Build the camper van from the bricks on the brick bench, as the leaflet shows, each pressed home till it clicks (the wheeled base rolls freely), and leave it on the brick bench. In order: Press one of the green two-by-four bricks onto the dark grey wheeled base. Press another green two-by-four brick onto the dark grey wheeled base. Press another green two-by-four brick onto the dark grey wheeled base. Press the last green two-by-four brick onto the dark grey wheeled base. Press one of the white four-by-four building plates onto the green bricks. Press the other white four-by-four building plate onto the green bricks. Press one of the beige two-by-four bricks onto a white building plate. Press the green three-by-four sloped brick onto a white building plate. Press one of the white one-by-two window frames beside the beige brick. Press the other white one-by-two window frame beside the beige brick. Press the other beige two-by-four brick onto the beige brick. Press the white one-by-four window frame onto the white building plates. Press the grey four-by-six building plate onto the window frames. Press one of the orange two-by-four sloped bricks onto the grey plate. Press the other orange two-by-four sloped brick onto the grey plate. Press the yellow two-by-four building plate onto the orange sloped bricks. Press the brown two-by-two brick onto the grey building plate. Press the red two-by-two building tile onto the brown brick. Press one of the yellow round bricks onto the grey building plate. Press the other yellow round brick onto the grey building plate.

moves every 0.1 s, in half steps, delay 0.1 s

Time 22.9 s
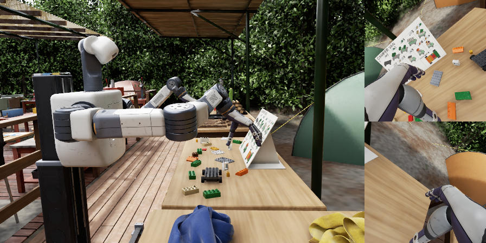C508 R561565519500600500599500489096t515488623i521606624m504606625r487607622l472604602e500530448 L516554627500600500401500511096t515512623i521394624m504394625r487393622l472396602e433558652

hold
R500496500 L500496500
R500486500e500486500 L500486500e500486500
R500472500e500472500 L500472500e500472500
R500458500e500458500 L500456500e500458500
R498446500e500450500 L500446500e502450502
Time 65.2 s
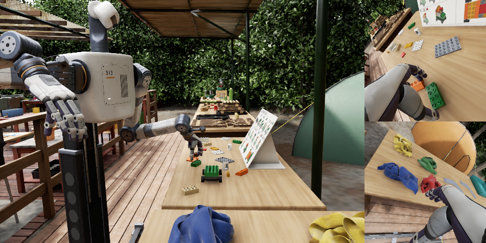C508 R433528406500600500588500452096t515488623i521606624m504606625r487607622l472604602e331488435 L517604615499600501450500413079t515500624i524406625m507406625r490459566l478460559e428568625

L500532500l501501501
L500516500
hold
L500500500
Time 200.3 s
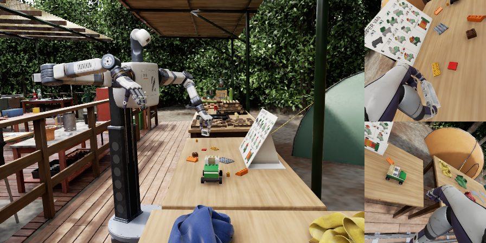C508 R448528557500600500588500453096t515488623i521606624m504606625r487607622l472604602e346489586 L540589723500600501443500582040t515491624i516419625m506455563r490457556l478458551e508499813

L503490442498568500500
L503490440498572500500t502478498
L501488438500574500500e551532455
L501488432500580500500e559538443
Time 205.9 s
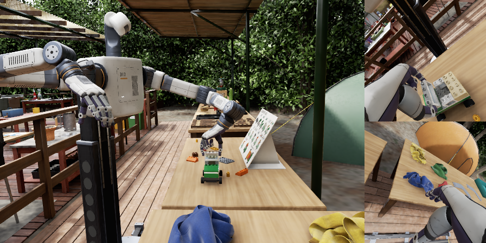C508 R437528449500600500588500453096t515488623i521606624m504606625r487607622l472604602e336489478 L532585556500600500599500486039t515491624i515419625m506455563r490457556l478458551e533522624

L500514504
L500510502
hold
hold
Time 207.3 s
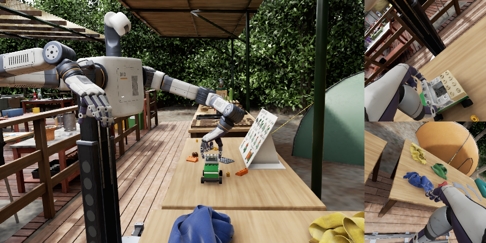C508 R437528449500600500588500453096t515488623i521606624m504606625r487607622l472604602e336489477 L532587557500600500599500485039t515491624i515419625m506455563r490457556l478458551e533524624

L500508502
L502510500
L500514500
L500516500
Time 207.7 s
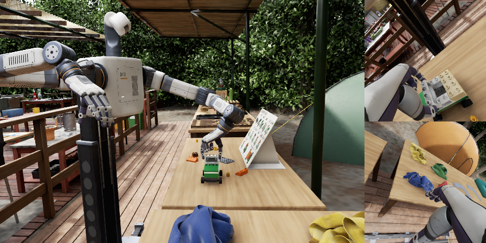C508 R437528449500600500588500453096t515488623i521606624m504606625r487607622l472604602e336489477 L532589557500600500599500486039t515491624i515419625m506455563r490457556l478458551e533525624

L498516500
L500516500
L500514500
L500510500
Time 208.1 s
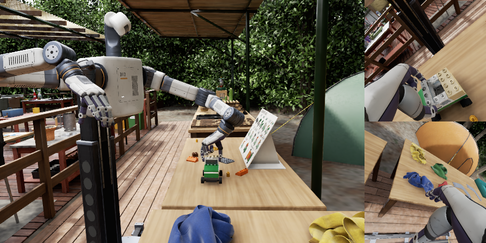C508 R437528449500600500588500453096t515488623i521606624m504606625r487607622l472604602e336489477 L532592557500600500599500485039t515491624i515419625m506455563r490457556l478458551e532526624

hold
L500502500
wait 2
Lt502472496i502527495
L500504500t502470495i502529494
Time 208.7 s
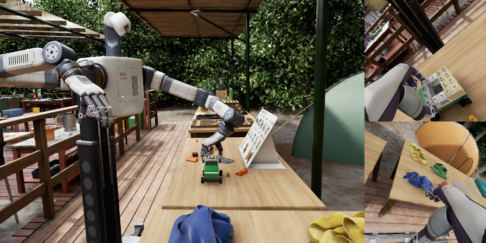C508 R437528449500600500588500453096t515488623i521606624m504606625r487607622l472604602e336489477 L532593557500600500599500485039t515491624i515419625m506455563r490457556l478458551e532526623

L500510500t503470495
L500514500
L500518500
L500522500
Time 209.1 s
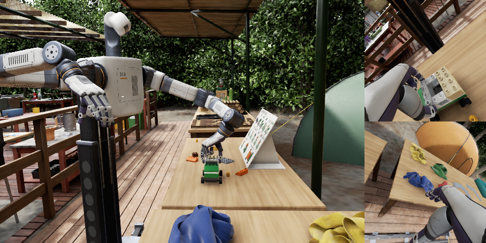C508 R437528449500600500588500453096t515488623i521606624m504606625r487607622l472604602e336489477 L532593557500600500599499485039t515491624i514419625m506455563r490457556l478458551e532527623

hold
hold
hold
hold
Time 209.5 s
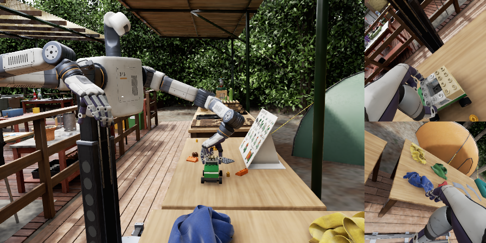C508 R437528449500600500588500453096t515488623i521606624m504606625r487607622l472604602e336488478 L532594556501600499599499485039t515491624i514419625m506455563r490457556l478458551e531527623

L502508502t501485499i502515499
L502500504t500501500i500501500
L502498502t500502500i500498500
L502496502500498500500t500504500i500496500
L502484506502488500500t500509500i500490500m500501503r500501502l500501501e504490518
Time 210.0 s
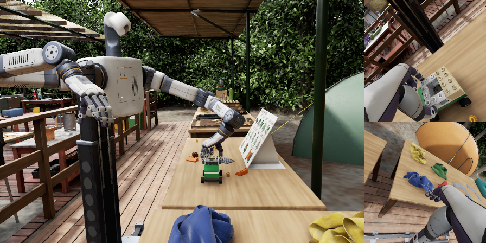C508 R437528449500600500588500453096t515488623i521606624m504606625r487607622l472604602e335489478 L532594557500600500599500485042t515493624i514417625m506455563r490457556l478458551e532527623

L504472516502474500500t501520498i501478498m500501506r500504504l501503503e511482538
L510458530504456500500i501480498r500501505l501502505
L515452540506442500500t500511498i501488498m500500506r500501503
L517462548506430502500t500503500m500500505r500500506l500500502
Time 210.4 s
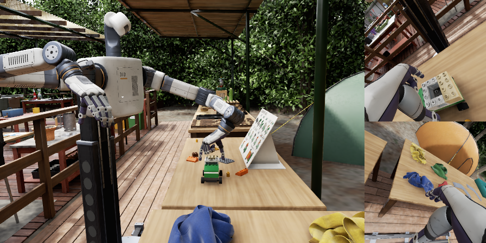C508 R437528448500600500588500453096t515488623i521606624m504606625r487607622l472604602e336489477 L533589560501600501600499501068t515510623i515397624m506456568r490460559l479461554e533524629

L517480550506422502500m500501505l500500502
L517494552506420504500r500501505e485490606
L519498552506418504500r500500502l500500502
L519500554506418506500m500500501
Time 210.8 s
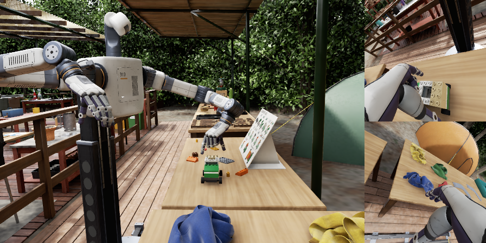C508 R437528449500600500588500453096t515488623i521606624m504606625r487607622l472604602e335489478 L536584569498600505588499548072t515513623i515394623m506457573r490460565l478461557e532522649

L519500554506420506500l500500502
L519500554504420508500
L521500554504418508500
L519502556502418508500l501500501e459468589
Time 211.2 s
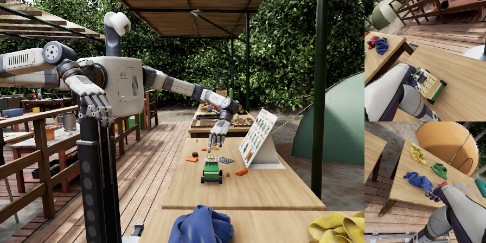C508 R437528449500600500588500453096t515488623i521606624m504606625r487607622l472604602e335489478 L540584579491599506550499587072t515513623i515394623m506457574r490460566l478461559e526520668

L519502556502418506500
L519504556500418506500
L519508556500418508500
L517514556498420508500
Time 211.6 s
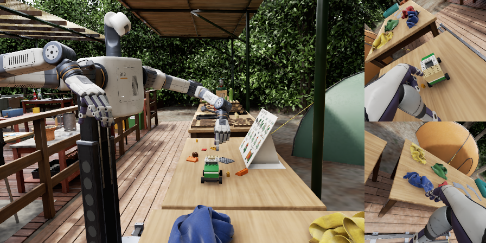C508 R437528449500600500588500453096t515488623i521606624m504606625r487607622l472604602e335489478 L543584590484599500498500600072t515512623i515394623m506457574r490460566l479461560e518514684

L517516556498420508500
L517518556496418506500
L515518554496420506500
L515516552494424506500e460492535
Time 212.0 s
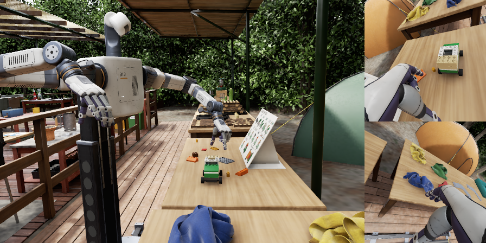C508 R437528449500600500588500453096t515488623i521606624m504606625r487607622l472604602e335489478 L546587600482598489446499584072t515512623i515394623m506457574r490460566l479461560e509508694

L515516552494424506500e464498529
L515518554494422504500e466502524
L517518554494420502500e474502518
L517518556494418502500
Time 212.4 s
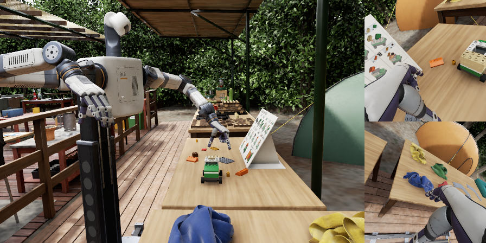C508 R437528449500600500588500453096t515488623i521606624m504606625r487607622l472604602e335489478 L549590610487597478412499548072t515512623i515394623m506457574r490460566l479461560e502507700

L517518556492416500500
L515516554492416500500
L515518554492416498500
L513518550492422498500
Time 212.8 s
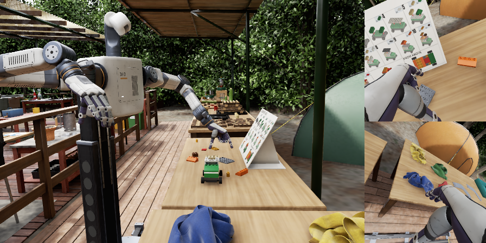C508 R437528449500600500588500453096t515488623i521606624m504606625r487607622l472604602e335488478 L552593621501595470400500496072t515512623i515394623m506457574r490460566l479461560e499508702

L511518548494426498500
L509514538496440498500
L508510526498456498500
L504506514498476498500
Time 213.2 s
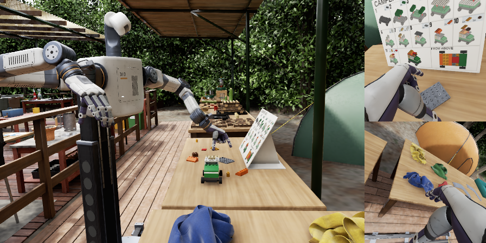C508 R437528449500600500588500453096t515488623i521606624m504606625r487607622l472604602e335488478 L555596630518594470414500450072t515512623i515394623m506457574r490460566l479461560e499513701

L502504506500490500500
hold
hold
hold
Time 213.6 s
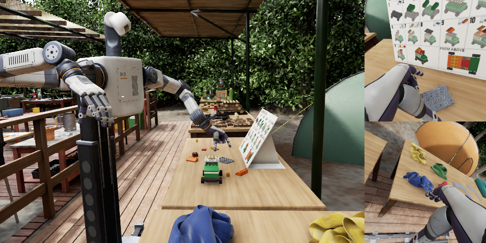C508 R437528449500600500588500453096t515488623i521606624m504606625r487607622l472604602e335488478 L556597632521593471420500441072t515512623i515394623m506457574r490460566l479461560e500516700

hold
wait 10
Le488516502
Le478526506
Le470534508
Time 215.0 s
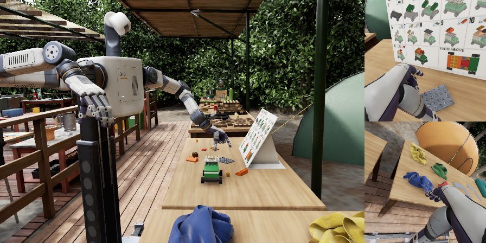C508 R437528449500600500588500453096t515488623i521606624m504606625r487607622l472604602e335488478 L556597631521593471419500441072t515512623i515394623m506457574r490460566l479461560e499516700

Le470534506
Le466540504
Le460546503
Le454554501
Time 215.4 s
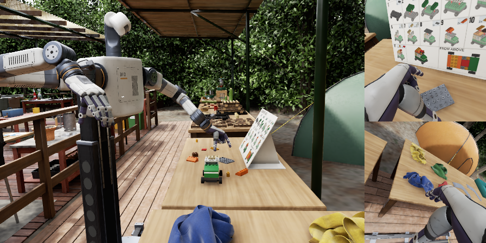C508 R437528449500600500588500453096t515488623i521606624m504606625r487607622l472604602e336489478 L556597631521593471419500441072t515512623i515394623m506457574r490460566l479461560e493523701

Le448560497
Le444568491
Le440572483
L500500500e436578475
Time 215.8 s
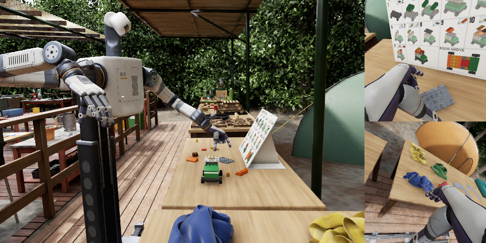C508 R437528449500600500588500453096t515488623i521606624m504606625r487607622l472604602e335488478 L556597631521593471419500441072t515512623i515394623m506457574r490460566l479461560e484534701

Le434578467
Le433580457
L500500500e435578449
Le437576441
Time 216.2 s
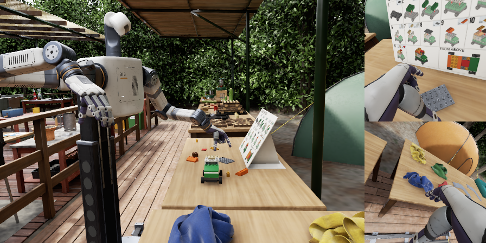C508 R437528449500600500588500453096t515488623i521606624m504606625r487607622l472604602e336488478 L556597631521593471419500441072t515512623i515394623m506457574r490460566l479461560e472549695

Le439572433
Le443568423
L500500500e453556427
Le471536450
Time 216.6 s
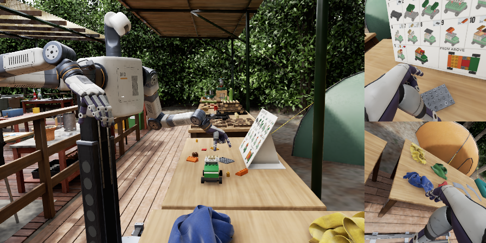C508 R437528449500600500588500453096t515488623i521606624m504606625r487607622l472604602e336489477 L556597632521593471419500441072t515512623i515394623m506457574r490460566l479461560e460563682

hold
hold
hold
hold
